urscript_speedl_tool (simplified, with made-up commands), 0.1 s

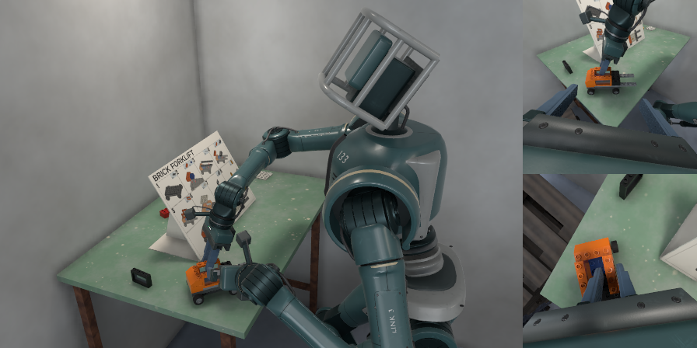R -166 726 977, -32 94 -12, -36 -1 93, 25. L -75 631 810, -30 49 82, 95 20 23, 110. Base. Camera 802, -1 43 90, 100 3 0

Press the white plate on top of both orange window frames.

right: speedl(in_tool([0.000, 0.000, 0.000, 0.00, 0.00, 0.00]), a=5)
right: rq_move(198)
left: speedl(in_tool([0.000, 0.000, 0.000, 0.00, 0.00, 0.00]), a=5)
left: rq_move(0)
set_base([0.000, 0.000, 0.00])
